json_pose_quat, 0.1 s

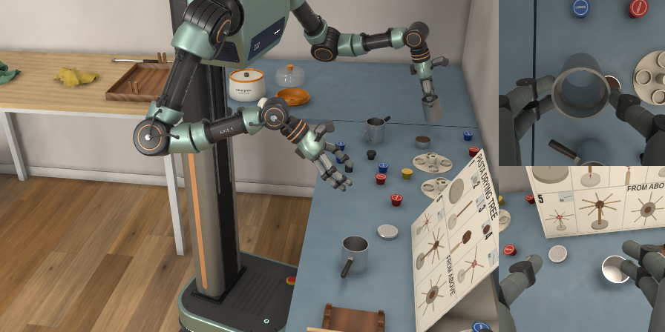R 460 -260 236, 75 15 -64, 20 -98 0, 83, tips 0 -51 145, 12 50 147, -12 50 147. L 529 436 161, 26 11 -96, 27 -96 -4, 52, tips 0 35 145, 12 -34 146, -12 -34 146. Base. Camera 829 -1461 999, -41 76 -51, 89 45 -4
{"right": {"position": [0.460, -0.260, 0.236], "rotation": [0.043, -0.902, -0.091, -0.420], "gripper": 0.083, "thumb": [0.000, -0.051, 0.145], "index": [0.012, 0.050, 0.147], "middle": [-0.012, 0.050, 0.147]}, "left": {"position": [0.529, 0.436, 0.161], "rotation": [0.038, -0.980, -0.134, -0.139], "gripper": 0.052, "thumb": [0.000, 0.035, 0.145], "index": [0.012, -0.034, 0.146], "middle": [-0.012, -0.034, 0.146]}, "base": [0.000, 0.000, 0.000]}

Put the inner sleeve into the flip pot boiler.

{"right": {"position": [0.460, -0.261, 0.235], "gripper": 0.084}, "left": {"position": [0.527, 0.388, 0.182], "rotation": [0.061, -0.970, -0.049, -0.232], "gripper": 0.037, "thumb": [0.000, 0.021, 0.142], "index": [0.012, -0.023, 0.144], "middle": [-0.012, -0.023, 0.144]}}
